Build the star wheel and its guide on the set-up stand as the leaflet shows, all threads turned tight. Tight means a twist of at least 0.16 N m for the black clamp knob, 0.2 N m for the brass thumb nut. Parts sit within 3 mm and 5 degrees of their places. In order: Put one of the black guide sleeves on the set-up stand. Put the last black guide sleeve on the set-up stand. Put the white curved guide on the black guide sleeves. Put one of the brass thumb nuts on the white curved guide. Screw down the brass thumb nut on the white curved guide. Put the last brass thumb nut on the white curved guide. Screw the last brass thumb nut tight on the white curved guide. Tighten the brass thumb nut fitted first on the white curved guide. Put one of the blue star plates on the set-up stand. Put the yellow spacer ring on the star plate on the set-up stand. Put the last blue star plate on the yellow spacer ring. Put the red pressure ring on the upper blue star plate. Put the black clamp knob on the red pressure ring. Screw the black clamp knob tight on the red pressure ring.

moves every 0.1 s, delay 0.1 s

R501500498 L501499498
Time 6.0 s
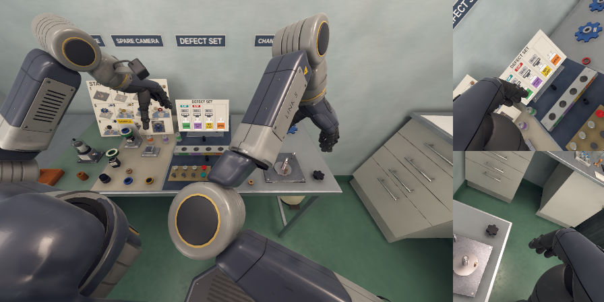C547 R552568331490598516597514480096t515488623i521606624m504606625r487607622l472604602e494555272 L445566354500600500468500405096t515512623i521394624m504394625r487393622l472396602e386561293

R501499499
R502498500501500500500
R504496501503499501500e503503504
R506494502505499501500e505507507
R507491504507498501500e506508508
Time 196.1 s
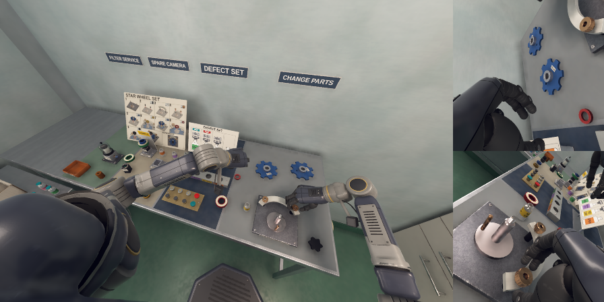C547 R572655317488599502403488522036t515521625i523572625m506572626r490540566l479539559e596619237 L509629354492583556401500487035t515478625i524428625m507428625r490460566l479461560e414604305

R499500499500495500500
hold
hold
hold
R499500498500500499500t500509500i500491500m500491500
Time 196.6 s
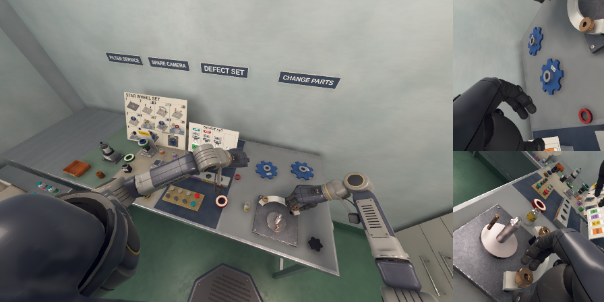C547 R572655317488599501402488515036t515521625i523572625m506572626r490540566l479539559e598616241 L509629354492582556401500487035t515478625i524428625m507428625r490460566l479461560e414604305

Rt500504499i500498500m500497499
R499500498t501516496i499492498m500492497r500500498l500500499
Rt500504500i500494500m500494500r500500501l500500501
Rt499496501i500496500m500496501r500500501
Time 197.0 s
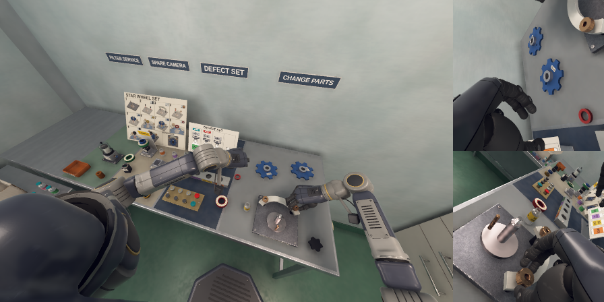C547 R572655316489599501402489515023t516528624i523567625m506566625r490540566l479539559e598616240 L509629354492582556401500487035t515478625i524428625m507428625r490460566l479461560e414604305

Rt500498501i501502501m500501501r500500501l500500501
Rt501514496i499497498m500496497r500500498l500500498
Rt503527490i498489496m500489494r500500497l501500497
Rt502526491i498488496m500488495r500500497
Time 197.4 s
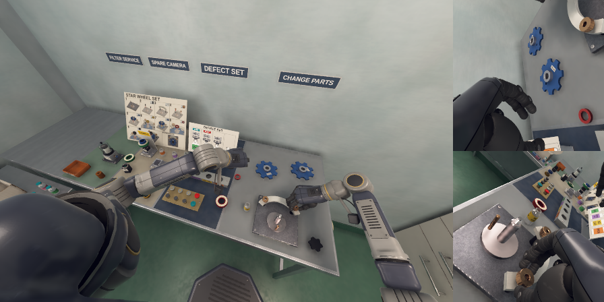C547 R572655316489599501402489515020t515529624i523564625m506563625r490540566l478539560e598617240 L509629354492582556401500487035t515478625i524428625m507428625r490460566l479461560e414604305

R499499499501501500500t503527490i499487496m500486495r500500497l501501497
R499499499501506500500m499486494r500500497
R499499499500512500500r500500497l500500498
R499499499500515500500t503527489r500500497l500500498
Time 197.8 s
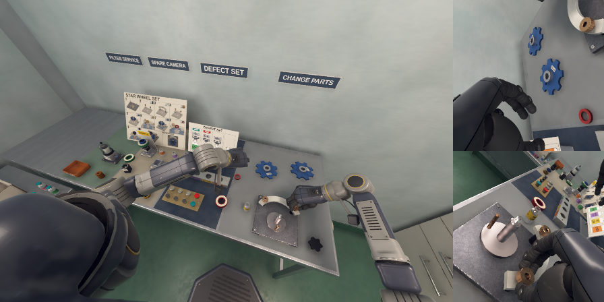C547 R572655316489599502402488519016t515531624i524561625m506562625r490540562l479540556e597617239 L509629354492582556401500487035t515478625i524428625m507428625r490460566l479461560e414604305

R499499499500515500500t504529488l500500498
R499499499500514500500t506531486i497487495m500484492r500501497l500501498
R499499500501515500500t508532486l500501498
R499499500501515500500t509531487r500501498l500501498
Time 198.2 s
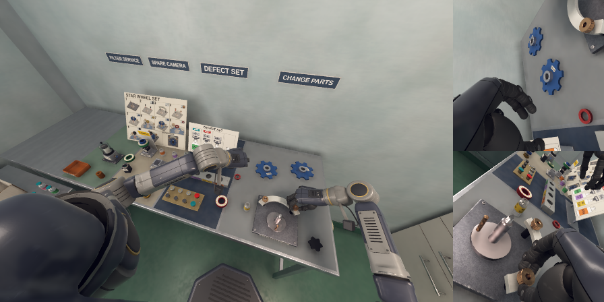C547 R572655316490599504409489539015t511531623i524560624m506563625r490540559l479540553e593622233 L509629355492582556401500487035t515478625i524428625m507428625r490460566l479461560e414604305

R500499500500515500500t510530488i497488496r500501499e489507488
R500499500500515500500t512529488i498490496r500501499l500501499
R500499501500515500500t513527490i498491497m498484493r500501499
R500499501501516500500t514525490i498492497m498484493r500501499
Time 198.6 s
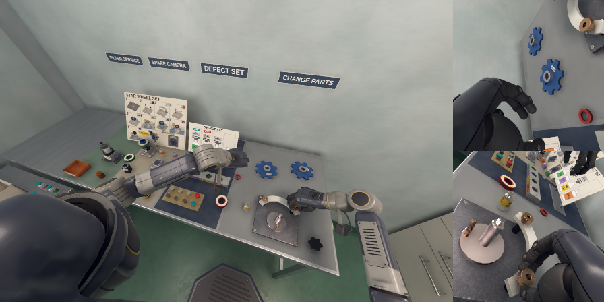C547 R572655316491599507419489558015t508531623i524560624m507564625r490541557l478541551e587626228 L509629355492582556401500487035t515478625i524428625m507428625r490460566l479461560e414604305

R501499501501516500500t515525491m498485494r499501499
R500499500500515500500t515523492m499487495
R499499499500514500500m499488495
R499499499500509500500r500501500
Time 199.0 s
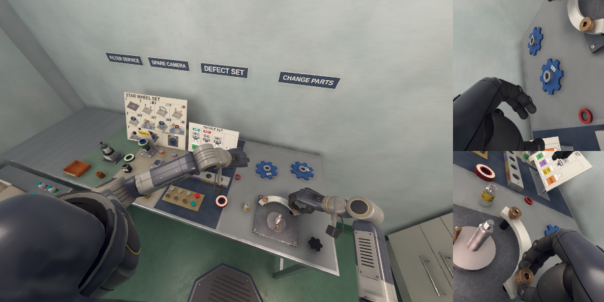C547 R572655317492599509434488574016t513531624i524561625m506563625r490542556l478542551e578629224 L509629355492582556401500487035t515478625i524428625m507428625r490460566l479461560e414604305

R500500500500504500500
Rt511524491m500487494
hold
Rt511525490i497489496m500486493
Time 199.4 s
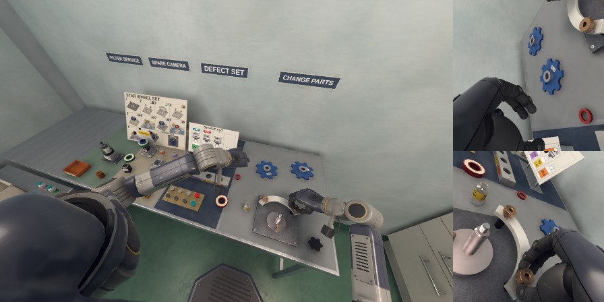C547 R572655317493599509440488579016t513531624i524561625m507563625r490543556l478542551e575630223 L509629355492582556401500487035t515478625i524428625m507428625r490460566l479461560e414604305

hold
Rt512526490
Ri498489496
Rt509520493i498492497m499489495
Rt503507498i499497499m499496498
Rt500499500i500501500m500501500
R500500499t500498500i500502500m500502500
Rt501497500i500503500m500503500
Rt501496500i500504500m500504500
Rt502492500i500509500m500507500r500498503l501498502
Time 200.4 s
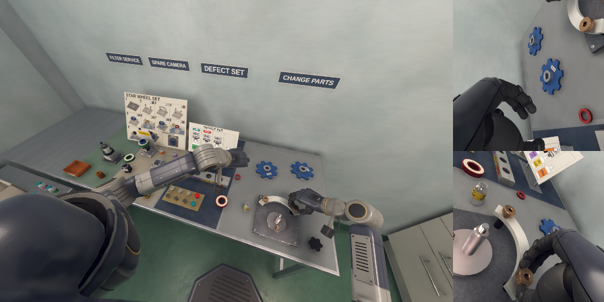C547 R572655317493599509440488579021t513528624i524564625m507565625r490543556l478542551e574630223 L509629355492583556401500487035t515478625i524428625m507428625r490460566l479461560e414604305

Rt502491501i500507501r500497504l500499503
Rt502492501r500498507l501498505
Rt502494501i500501500l500499503
Rt501498501r500499503l501498503
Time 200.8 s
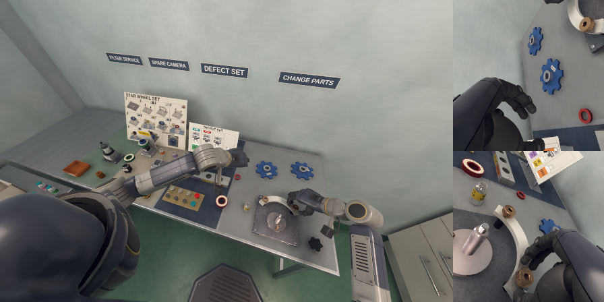C547 R572655317493599509440488579036t515521624i524572626m507572625r490540560l478540554e574631223 L509629355492582556401500487035t515478625i524428625m507428625r490460566l479461560e414604305

R500497499t500502500r500500502l501499503
R500495499t499504500r500500502
R499493499r500500502
R499492499l500500501
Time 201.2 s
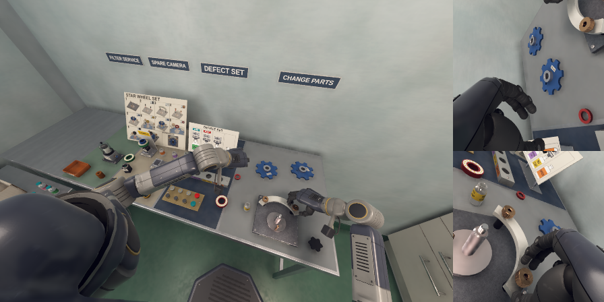C547 R572654316493599509440488579037t516520625i524572625m507572625r490540564l479539558e575630223 L509629355492583556401500487035t515478625i524428625m507428625r490460566l479461560e414604305

R500494499r500500501
hold
hold
hold
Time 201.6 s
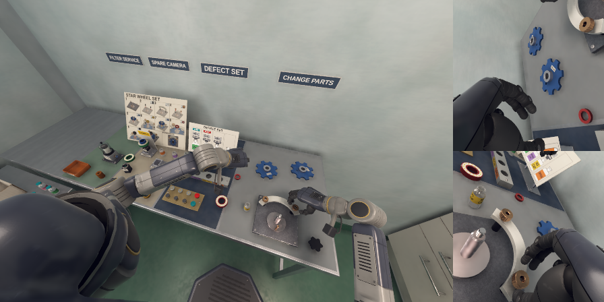C547 R572652316493599509440488579035t515522625i524572625m507572625r490540566l479538559e576630223 L509629355492582556401500487035t515478625i524428625m507428625r490460566l479461560e414604305

R497489500
R491480502
R471483508501499500500e509497508
R450492515500498500500
R440498518496498497500
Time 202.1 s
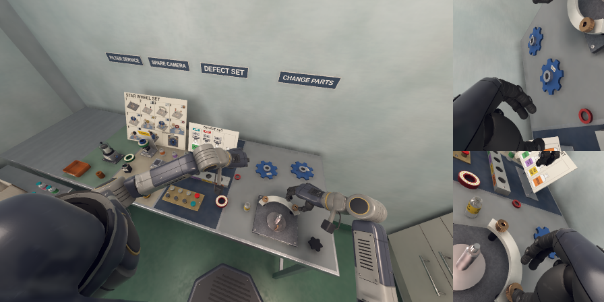C547 R566646319493599510440488579035t515522625i524572625m507572625r490540566l479538559e578629225 L509629355492582556401500487035t515478625i524428625m507428625r490460566l479461560e414604305

R441502518494498495500
R459509512495499496500
R479514506497500498500
R493511501
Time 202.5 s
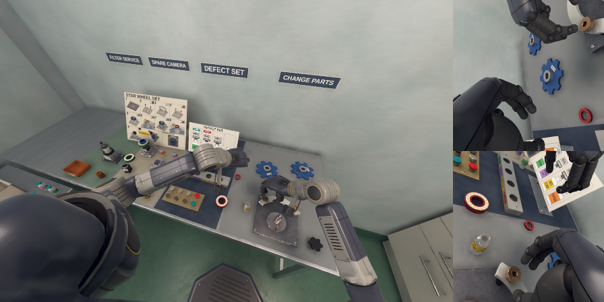C547 R544648325498600502437497578035t515522625i524572625m507572625r490540566l479538559e583627237 L509629354492583556401500487035t515478625i524428625m507428625r490460566l479461560e415604305

hold
hold
hold
R501505499503500502500
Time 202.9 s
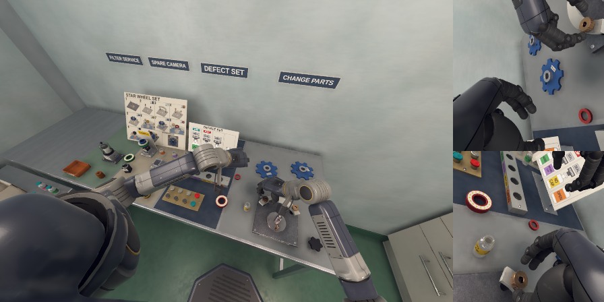C547 R542651326499600501437498578035t515522625i524572625m507572625r490540566l479538559e582627238 L509629354492582556401500487035t515478625i524428625m507428625r490460566l479461560e414604305

R502510499506500504500
R502510498506500504500
R501507498504500503500
R500503498502500502500
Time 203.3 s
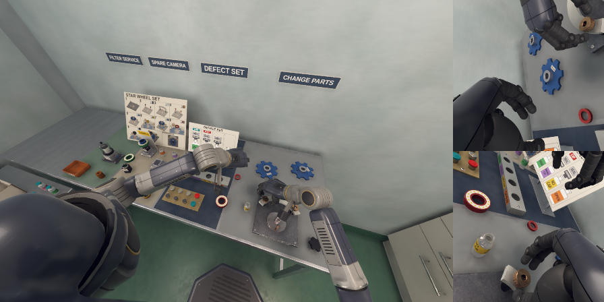C547 R542654326494600508438491578035t515522625i524572625m507572625r490540566l479538559e577630232 L509629354493583556401500487035t515478625i524428625m507428625r490460566l479461560e414604305

R500501499
hold
Rt500505500i500496500m499496500
Rt500512500i500489500m499488500
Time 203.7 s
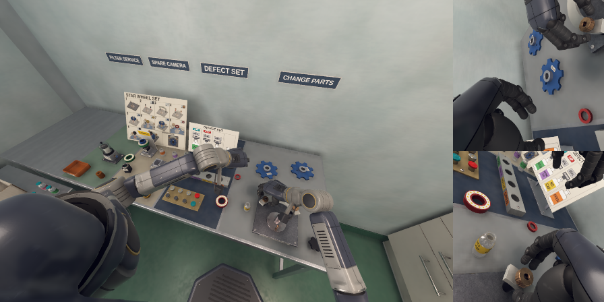C547 R542655326493599509438488577035t515522625i524572625m507572625r490540566l479538559e575630230 L509629355493583556401500487035t515478625i524428625m507428625r490460566l479461560e414604305

Rt500508500i500491500m500492500
Rt501510497i499496499m500496498r500500499l500501500
Rt502521492i498493497m500493496r500500497l500501498
Rt504532486i498487495m499487493l501500497
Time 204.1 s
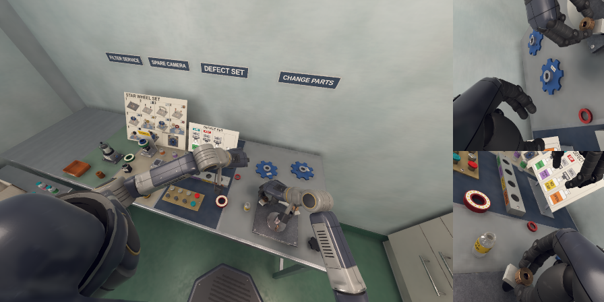C547 R542655326493599509438488577020t515529625i524564625m506564625r490540566l479539559e575630230 L509629355492582556401500487035t515478625i524428625m507428625r490460566l479461560e414604305

R499499499501500500500t504533486i498485495m499486494r500500497l501501497
R499498500t504533485i498484494m499485493r500500497l501501498
R499498500m500486494r500500497l501501498
Rr500500497l500500498
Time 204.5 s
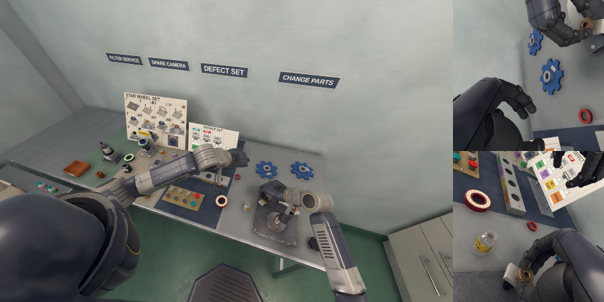C547 R542655326493599509438488577016t515532624i524563625m505562624r490540562l479540556e575630230 L509629355492582556401500487035t515478625i524428625m507428625r490460566l479461560e414604305

Rt503532485r500500497l500500498
hold
Rr500501498l500501498
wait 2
R499498500500506500500r500501499l500501499
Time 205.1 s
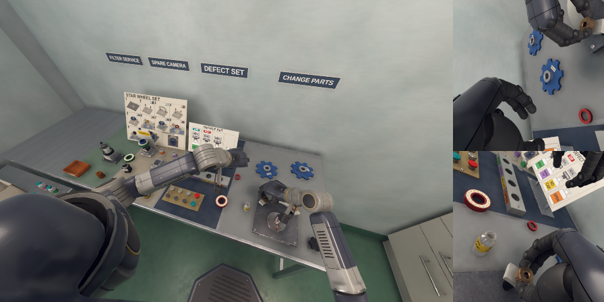C547 R543655326493599509438488577016t515532624i524563625m506563624r490541558l478541552e575630230 L509629355492582556401500487035t515478625i524428625m507428625r490460566l479461560e414604305

R499498500500512500500
R499498499501514501500
R499498500501515501500r499501499
R499498500501515500500
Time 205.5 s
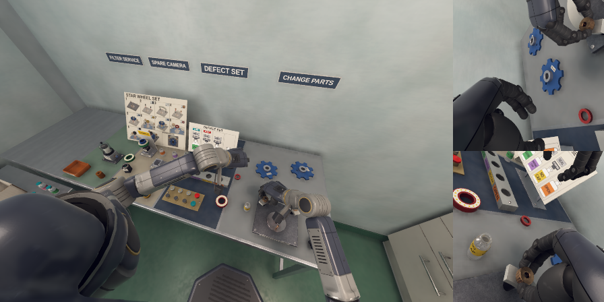C547 R542655326494599510451488586016t513533623i524563624m507563625r490542557l478542551e569632228 L509629355492582556401500487035t515478625i524428625m507428625r490460566l479461560e414604305

R500498500501515500500t507531486i497486495r500501499
R500498500501515500500
R501498500501516500500t510530487i498487496
R501498500501516500500
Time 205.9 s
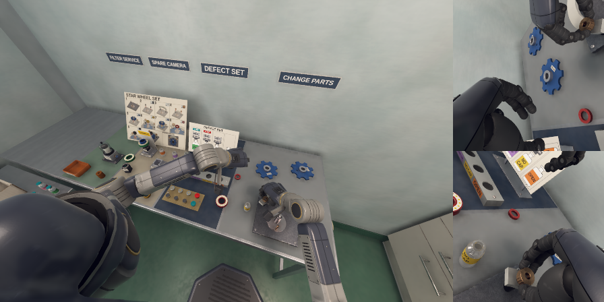C547 R542655326496599511471488595015t510532623i524562624m507564625r490542556l478542551e559634224 L509629355493583556401500487035t515478625i524428625m507428625r490460566l479461560e415604305

R501498500500515500500t511529488i498488496
R501498500500515500500i497489496
R501498500501516500500t511527489i497490496m498486494
R501498500501516500500t511526490
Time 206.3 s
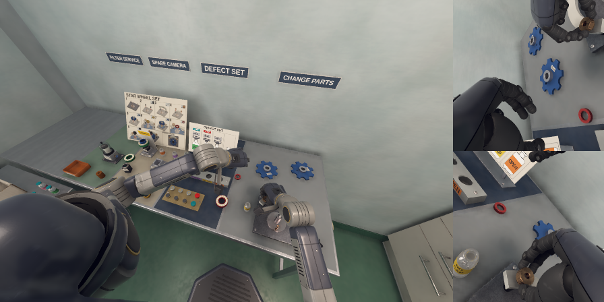C547 R542655326499599511492488599015t511532623i525561625m507564625r490543556l478542551e554634222 L509629355493583556401500487035t515478625i524428625m507428625r490460566l479461560e415604305

R501498500501515500500t512526490m499487494
R501498501501509500500m500489495
Rt513526490
hold
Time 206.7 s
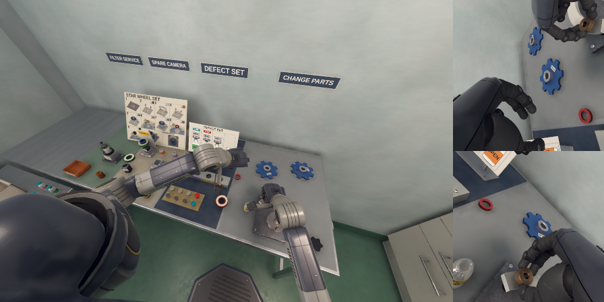C547 R543655326501599512508488599015t511532624i524562625m506561624r490543556l478542551e554634222 L509629355493582556401500487035t515478625i524428625m507428625r490460566l479461560e415604305

hold
Rt512526490m500492497
hold
R499498500501501500500
hold
Rt513526490i497488496
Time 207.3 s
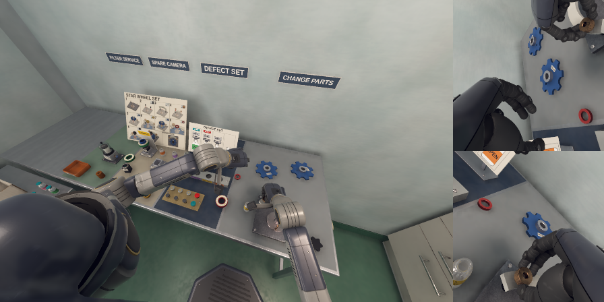C547 R543655326501599512509488599015t512532624i524563625m506561624r490543556l478542551e554634222 L509629355492582556401500487035t515478625i524428625m507428625r490460566l479461560e414604305

R500500499500500500500
hold
hold
hold
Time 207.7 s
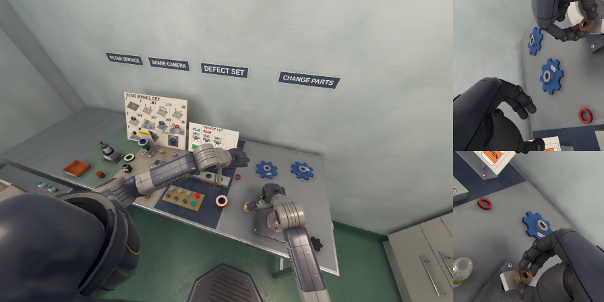C547 R543655326501599512508488599015t513532624i524563625m506561624r490543556l478542551e554634222 L509629355492582556401500487035t515478625i524428625m507428625r490460566l479461560e415604305

Rt511522492i498489496m499494497
R499499500t505509498i499495499m500497499
R498498500t500499500i500501500m500501500
Rt500498500i500502500m501502500
Rt501498500i500503500m500503500
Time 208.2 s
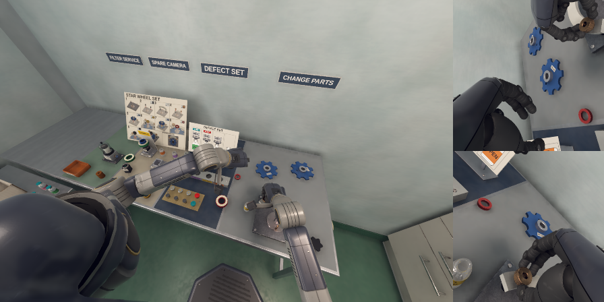C547 R543655326501599512509488599018t512529624i524564625m506561624r490543556l478542551e555634222 L509629355492583556401500487035t515478625i524428625m507428625r490460566l479461560e414604305

Rt501497500i500504500m500504500
Rt502492500i500507500m500508501r500500503l501498502
Rt503492500i500505500m500507501r500499504l500499503
Rt502495500m500505501r500497504l501498506
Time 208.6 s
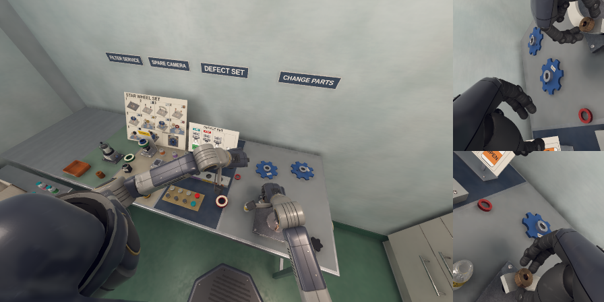C547 R542655326501599512509488599030t513524624i524570625m506568625r490542558l479541552e555634222 L509629355493583556401500487035t515478625i524428625m507428625r490460566l479461560e415604305

Rt501499500m500503500r500498505
Rt501501500r500500504l500500503
R500498499m500501500r500500504l500500502
R500496499l500500502
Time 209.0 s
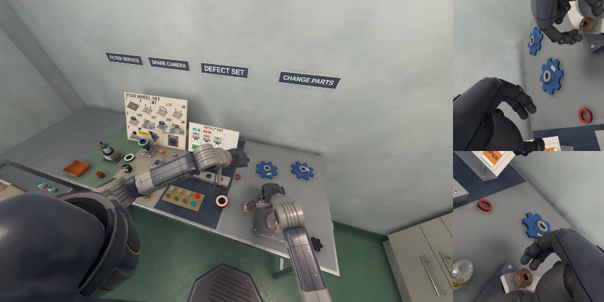C547 R542655326501599512509488599036t515521624i524571625m506572625r490540563l479540557e555634222 L509629355493583556401500487035t515478625i524428625m507428625r490460566l479461560e415604305

R500496499500494500500r500500502
R501498498500485500500
R502499498500474500500
R501499499500464500500
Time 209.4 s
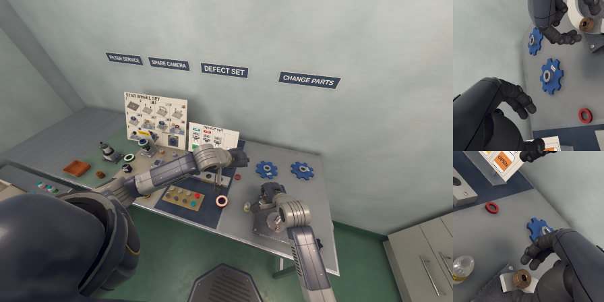C547 R542654326499599512493488599035t515521624i524571625m506572625r490540566l479540559e556634222 L509629355493583556401500487035t515478625i524428625m507428625r490460566l479461560e415604305

R501501499501462500500
R502503499501465500500
R501503499500475500500e538491515
R500501499500486501500
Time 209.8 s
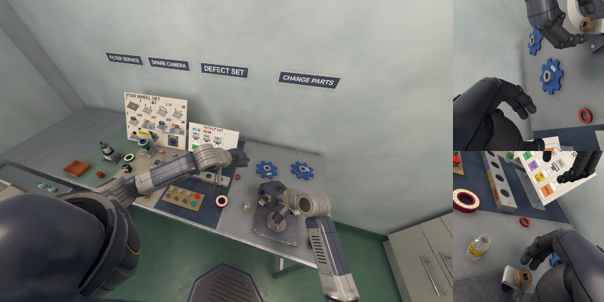C547 R543655326494599510445488582035t515521624i524571625m506572625r490540566l479540559e568632228 L509629355492583556401500487035t515478625i524428625m507428625r490460566l479461560e414604305

R500500499500494501500
R499499499500498500500
hold
R500500499
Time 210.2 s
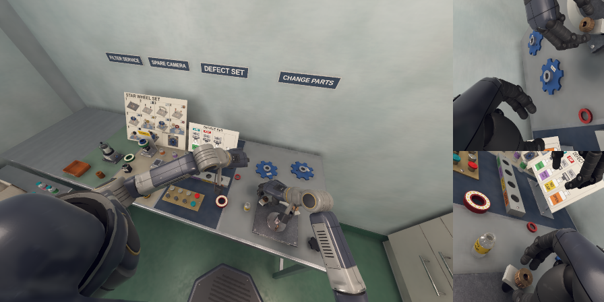C547 R542655326493599510437488577035t515521624i524571625m506572625r490540566l479540559e575630230 L509629354493582556401500487035t515478625i524428625m507428625r490460566l479461560e414604305

Rt500502500i499498500m500498500
R501500498t500510500i499490500m500489500
R501501498t500511500i500489500m500489500
Rt500507499i500498500m500497499
Rt501517495i499493498m500494497r500500498l500500498
